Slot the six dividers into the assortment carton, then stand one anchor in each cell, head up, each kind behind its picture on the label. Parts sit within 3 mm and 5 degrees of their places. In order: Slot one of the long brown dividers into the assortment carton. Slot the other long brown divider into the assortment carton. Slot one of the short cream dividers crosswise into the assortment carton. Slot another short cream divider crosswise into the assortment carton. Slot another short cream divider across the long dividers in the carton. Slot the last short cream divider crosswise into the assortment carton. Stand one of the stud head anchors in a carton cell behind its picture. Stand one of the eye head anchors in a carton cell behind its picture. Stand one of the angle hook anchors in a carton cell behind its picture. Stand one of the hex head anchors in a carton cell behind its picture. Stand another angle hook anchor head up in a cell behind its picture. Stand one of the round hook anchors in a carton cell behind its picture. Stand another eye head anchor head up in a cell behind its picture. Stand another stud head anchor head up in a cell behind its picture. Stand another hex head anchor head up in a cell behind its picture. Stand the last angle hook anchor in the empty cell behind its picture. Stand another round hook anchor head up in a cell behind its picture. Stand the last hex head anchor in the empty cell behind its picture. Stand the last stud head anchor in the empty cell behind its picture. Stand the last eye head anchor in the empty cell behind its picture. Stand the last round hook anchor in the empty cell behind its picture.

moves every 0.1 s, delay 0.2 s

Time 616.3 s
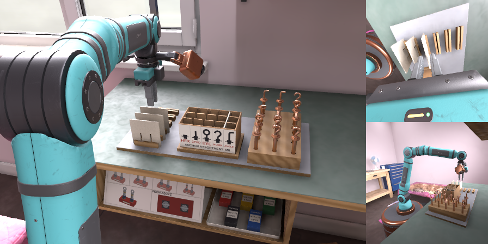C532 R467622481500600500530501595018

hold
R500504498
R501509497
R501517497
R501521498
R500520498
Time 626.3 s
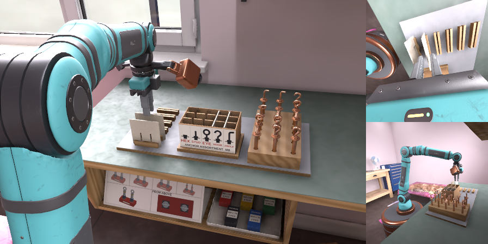C532 R464627471500600500530501595018

R500509499
R500504499501500500482
hold
hold
hold
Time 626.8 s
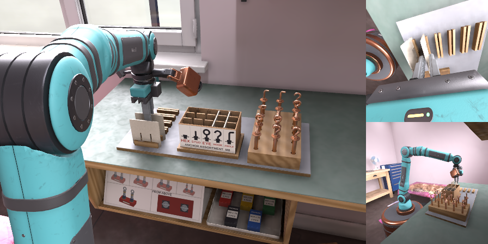C532 R464631471500600500530500595002

R500497499
R500491499
R500480499
R500461499
R501444499500499500500
R506432498500494500500
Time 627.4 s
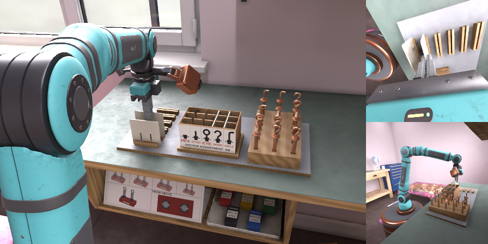C532 R464627471500600500530500595002

R513431496500487500500
R526445493500472500500
R537462491500458500500
R547479489500447500500
R551490488500442500500
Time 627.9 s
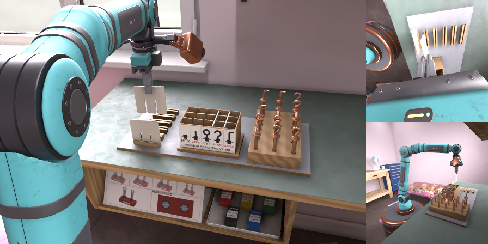C532 R470604470500600500507500600002

R553495488500440500500
R554498487500439499500
R554499488501439499500
R553499487501440500500
R552500487501447500500
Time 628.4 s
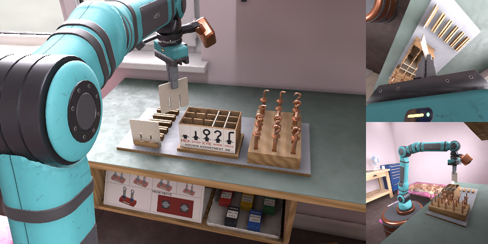C532 R490602465500600500435500576002

R549501488500457500500
R537505491500472500500
R524508494
hold
R504504498
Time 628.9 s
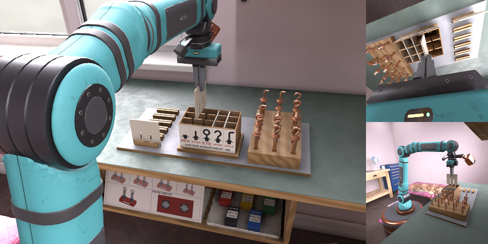C532 R506603461499600500405499532002

R501501499500499499500
R500500499
hold
hold
hold
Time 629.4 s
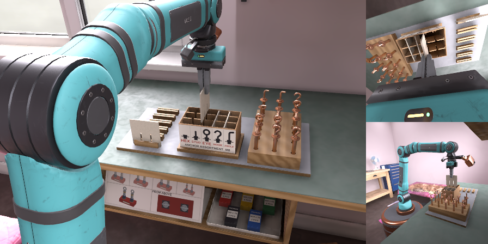C532 R508605460500600500405500530002

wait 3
R499503500
R499508500
R499514500
R499520500
R499530499
R499541499
R499548499
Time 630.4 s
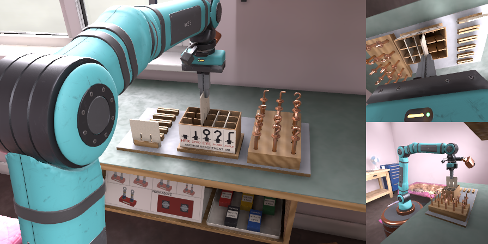C532 R507609461500600500405500530002

R500549499
R500541499
R500530499
R499517499
hold
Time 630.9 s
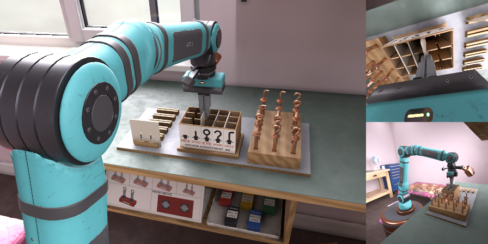C532 R508627461500600500405500530002

hold
hold
hold
hold
R500499499500500500516
hold
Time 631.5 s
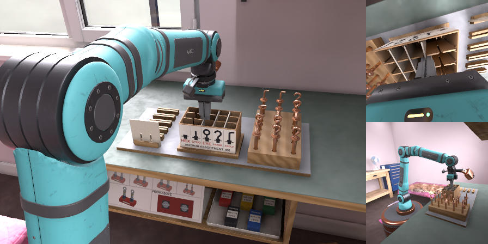C532 R507630461500600500405500530002

hold
hold
R499498499
R499492499
R498484499
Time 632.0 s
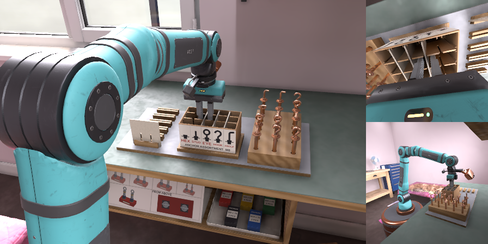C532 R508630461500600500405500530018

R495471499
R488463499500503500500
R475467499501514500500
R463478499500528500500
R455489499500541500500
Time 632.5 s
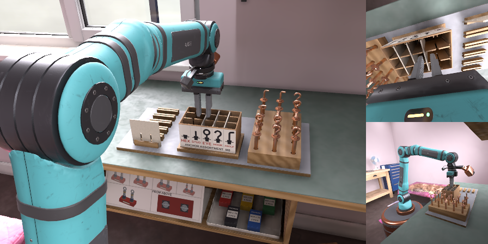C532 R505621461500600500406500533018

R452495500500550500500
R452497499500554500500
R452498499500556500500
R452499498500557500500
R452499499500557500500
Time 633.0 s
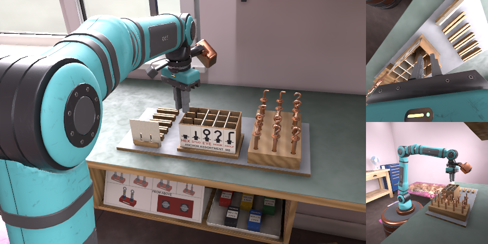C532 R488618461500600500442500582018

R452499499500557500500
R452499499500555500500
R454502499500547500500
R457506499500535500500
R469509499500521501500
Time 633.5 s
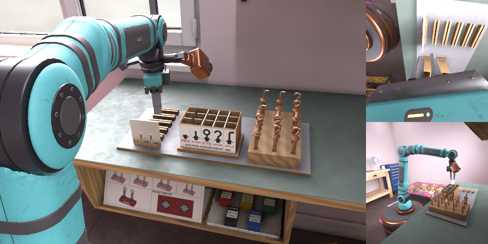C532 R469618462501600500511500599018

R481511499500511501500
R491508499
R497505499
hold
hold
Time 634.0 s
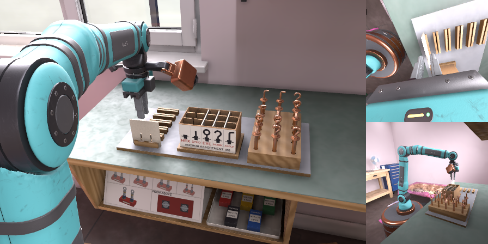C532 R461622462500600500530500595018

hold
R500504498
R500510498
R500517498
R500521498
R500520498
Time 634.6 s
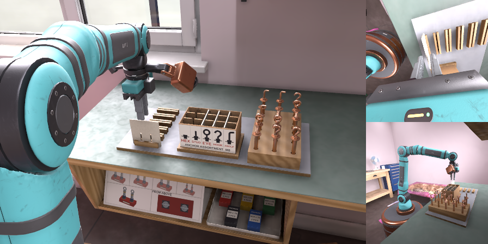C532 R461624462500600500530500595018

R500515499
R500509499
R500504499500500500482
hold
hold
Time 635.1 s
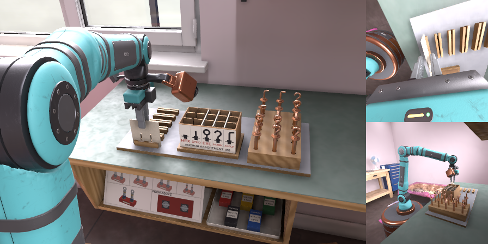C532 R461631462500600500530500595018

hold
R500498499
R500491499
R500480499
R500461499
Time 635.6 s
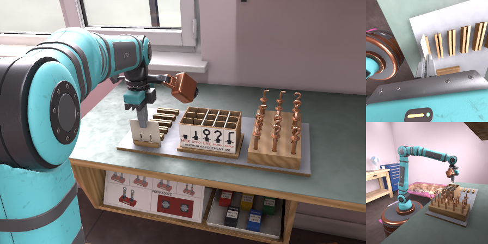C532 R461631462500600500530500595002

R501445499500499500500
R505435499500495500500
R511434499500488500500
R521446500500473500500
R530461501500459500500
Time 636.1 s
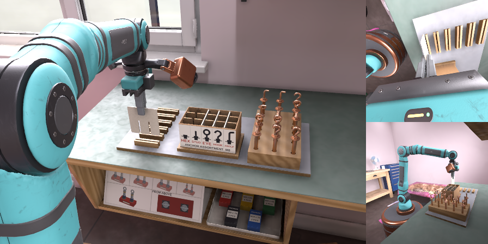C532 R462615462500600500528500596002

R538477502500448500500
R544488502501443500500
R546494502501440500500
R547497501501440500500
R547499502500439500500
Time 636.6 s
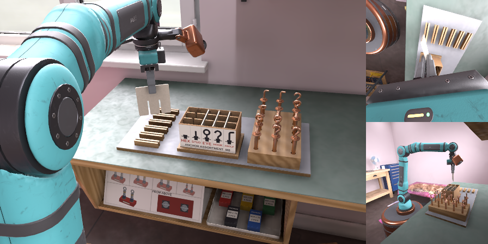C532 R474602462500600500471500596002

R547499502500441500500
R547500502500446500500
R545501502501455500500
R535505501501469500500
R523508500
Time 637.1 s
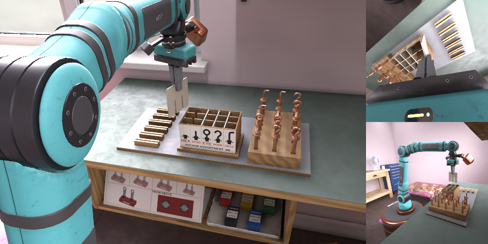C532 R492602463500600499413500549002

R511507499
R504505499500498499500
hold
hold
hold
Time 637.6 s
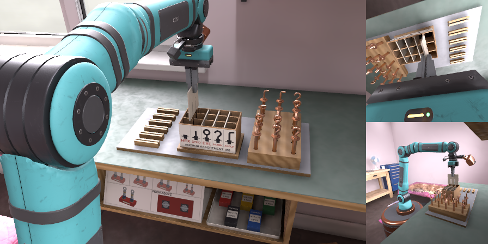C532 R499605463500600500405500530002

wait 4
R500503499
R500508500
R500514500
R500520500
R500530499
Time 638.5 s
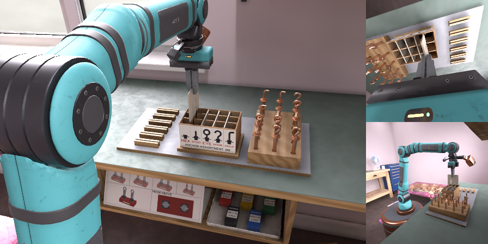C532 R500606463500600500405500530002

R500540499
R500548499
R500549499
R499541499
R499530498
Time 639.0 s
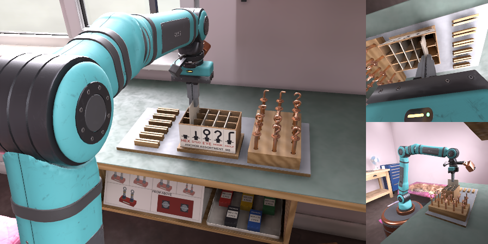C532 R500620463500600500405500530002

R499517498
hold
hold
hold
R500500499500500500516
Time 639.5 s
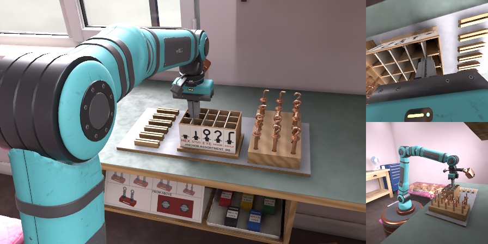C532 R500630463500600500405500530002

hold
hold
hold
R499497499
R499490500
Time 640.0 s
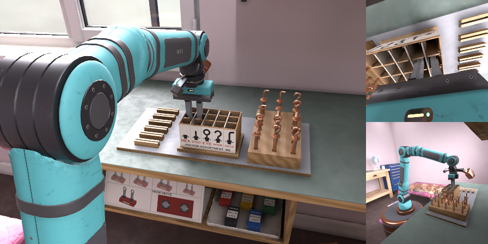C532 R500630463500600500405500530018

R500481499
R503464497
R509450494500501500500
R520449488500510500500
R532457481500521500504
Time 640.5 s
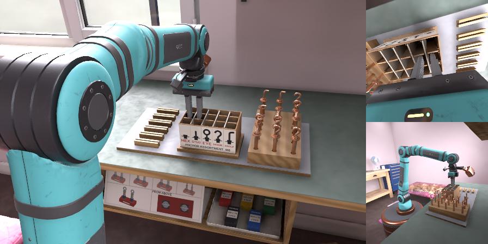C532 R500622462500600500405500530018

R540473476500536500500
R544485474500547500500
R544493474500554500500
R543497474500557500500
R543498474500558500500
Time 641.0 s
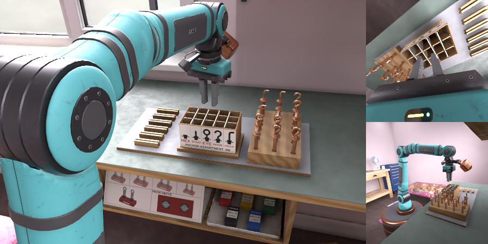C532 R514611454500600500427500568022

R544499473500558499500
R544499474499559499500
R544499474499557499500
R542501475499549499500
R539504476500538499500
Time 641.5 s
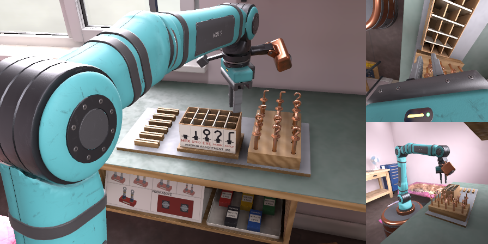C532 R530611444499600500495500600022

R529508482500524499500
R517510489
R508508494
hold
R500501498
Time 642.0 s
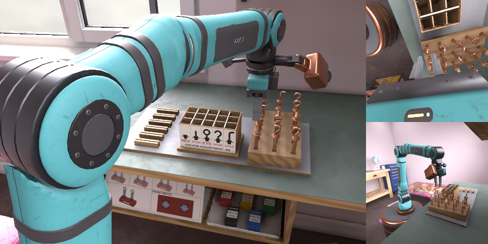C532 R541614437500600500530500595022

R499499499500500500500
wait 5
R498499500
hold
hold
R498504500
R499510500
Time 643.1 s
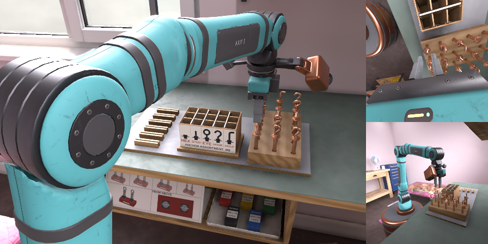C532 R541615437500600500530500595022

R499518500
R499523500
R499522499
R499517499
R499509499
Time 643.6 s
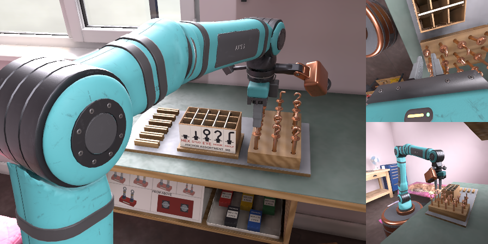C532 R541620437500600500530500595022

hold
hold
R499499499500500500478
hold
hold
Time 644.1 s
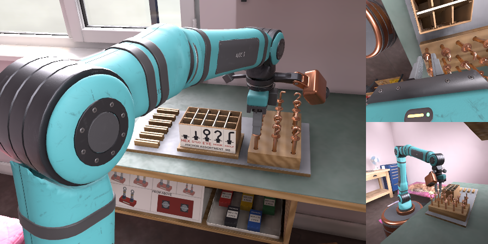C532 R541624437500600500530500595022

hold
R499497499
R499492499
R499483499
R498467499
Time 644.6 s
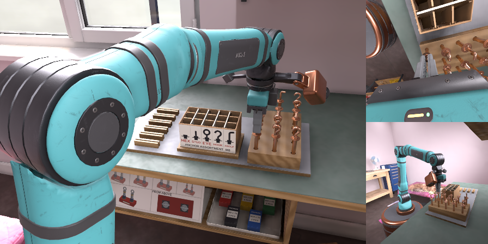C532 R541624437500600500530500595006

R496453500
R489441503
R479437507
R465443513
R452453517
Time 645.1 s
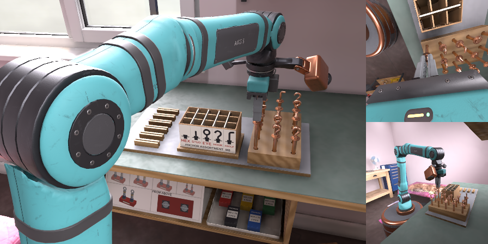C532 R540610438500600500530500595006

R441468521
R435481523
R433491523
R435496523
R442500520
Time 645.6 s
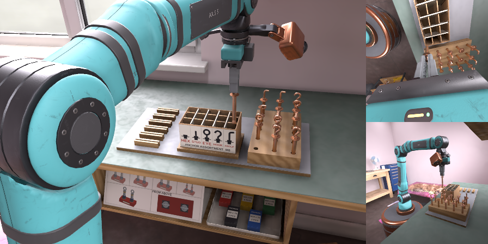C532 R521595446500600500530500595006

R452502517
R467506511
R480508507
R490507502
hold
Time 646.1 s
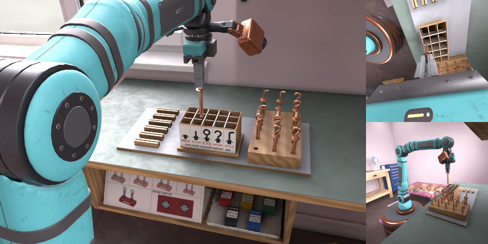C532 R502596454500600500530500595006

hold
hold
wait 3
R501499499
hold
hold
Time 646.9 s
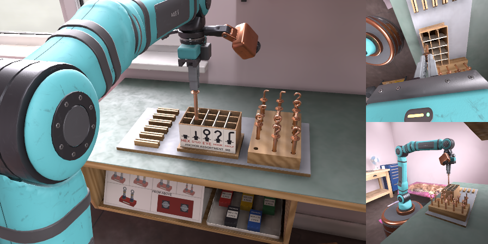C532 R501598454500600500530500595006

hold
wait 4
R499507500
R499518500
R499536500
R499551499
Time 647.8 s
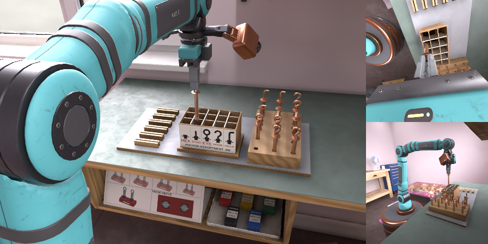C532 R501599454500600500530500595006

R499556499
R499552499
R499540499
R499528498
R500515498
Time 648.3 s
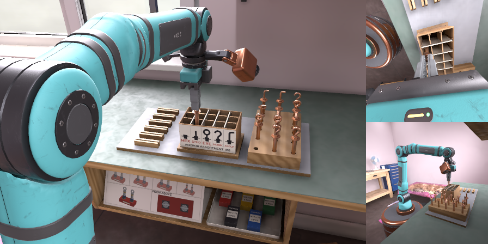C532 R501617454500600500530500595006

R500507499
hold
hold
hold
R499499499500500500516
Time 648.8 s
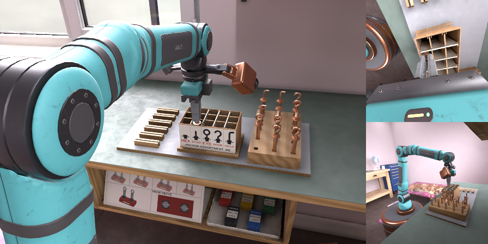C532 R501623454500600500530500595006

hold
hold
R500499499
R500495499
R500489499
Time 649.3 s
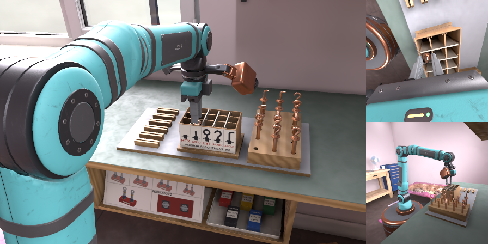C532 R501623454500600500530500595022

R503477499
R510465498
R524463497
R543472495
R559483494
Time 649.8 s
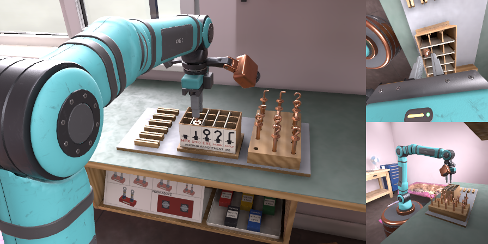C532 R503615454500600500530500595022

R570492494
R573497493
R573498493
R568500493
R559503494
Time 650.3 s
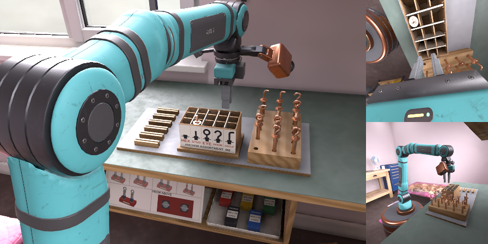C532 R528611451499600500530500595022

R544506495
R527509496
R513509497
hold
R501502499
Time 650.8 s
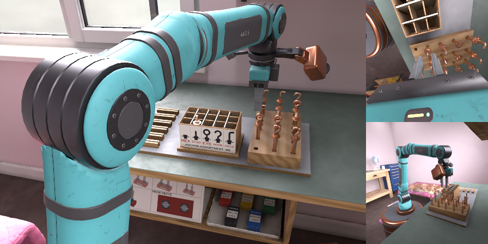C532 R545614449499600500530500595022

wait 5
R498499499
hold
hold
R498504500
R498509500
R498517500
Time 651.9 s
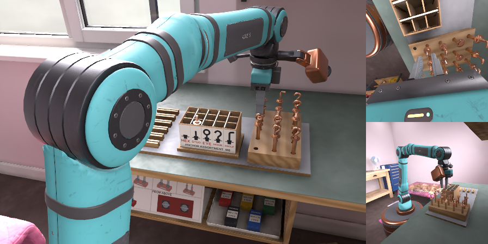C532 R545615449500600500530500595022

R499521500
R499520500
R499515500
R499509500
hold
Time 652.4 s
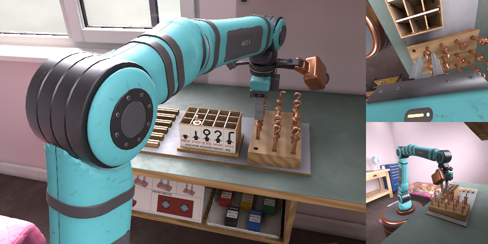C532 R545621449500600500530500595022

hold
R499499499500500500478
hold
hold
hold
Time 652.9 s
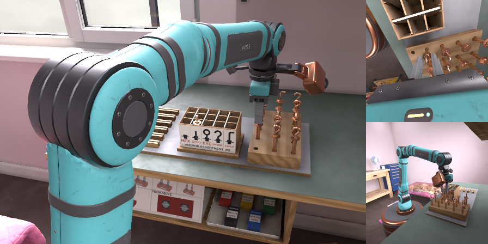C532 R545623449500600500530500595007

R499497499
R499491499
R499482499
R498465499
R495449499
R486438500
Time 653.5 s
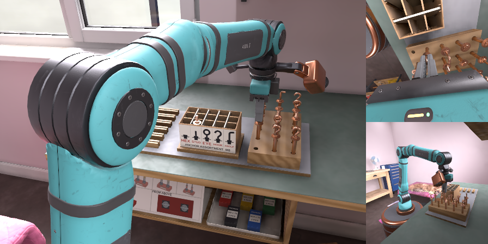C532 R545621449500600500530500595006

R473435500
R456443501
R442455501
R433472501
R430484501
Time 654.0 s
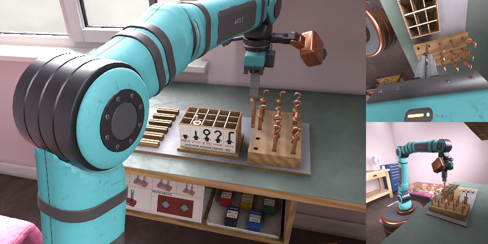C532 R537599450500600500530500595006

R435494501
R444500501
R461505500
R476508500
R489507499
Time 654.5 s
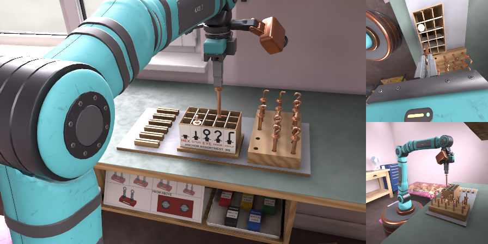C532 R513595451500600500530500595006

hold
R498501499
hold
hold
hold
